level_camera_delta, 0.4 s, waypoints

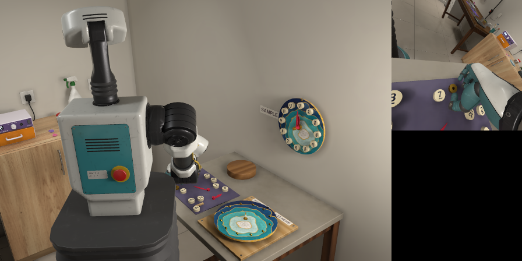R -120 907 1435, 0 100 0, -100 0 6, 22, tips 17 22 107, 17 73 107, 6 44 74, -10 40 66, -22 39 59. Base. Camera 1729, -1 41 91, 100 4 0

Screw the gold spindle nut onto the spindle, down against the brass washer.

R501524499500500500501t500499500i500500500m500500500r500500500l500500500 B500500500
